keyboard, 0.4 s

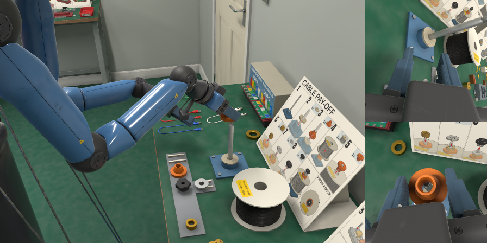R 122 602 974, 62 70 35, 49 0 -87, 52. L -2 706 1089, 82 42 -39, 1 -69 -72, 35. Base. Camera 1630, -2 54 84, 100 4 0

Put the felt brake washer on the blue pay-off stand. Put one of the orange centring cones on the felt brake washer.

R> d7 f6 w8 x10
